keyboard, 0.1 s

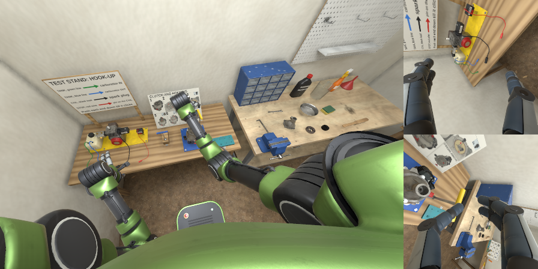R -35 637 580, 38 59 71, 29 -81 52, 26, tips 0 -22 145, 12 21 147, -12 21 147. L -457 686 235, -46 65 61, 39 76 -51, 126, tips 0 75 145, 12 -74 147, -12 -74 147. Base. Head -12 58. Camera 1834, 0 85 53, 100 0 0

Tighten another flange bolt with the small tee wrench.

R> d4 s3 q11 x1
